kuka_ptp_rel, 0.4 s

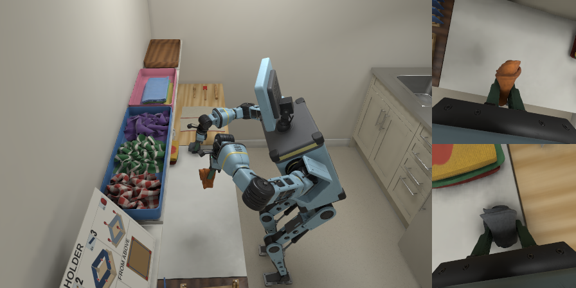R joints 69 59 -45 97 59 -76 29, 556 -410 28, 31 0 -95, -1 -100 0, 48. L joints 147 40 -97 115 98 -87 75, 481 153 307, 30 0 -95, 0 -100 0, 16. Torso joints 385. Base. Camera 516 1232 1348, -5 -78 -62, -100 4 2

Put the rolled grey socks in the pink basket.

R: GRIP(42.7)
L: GRIP(14.2)
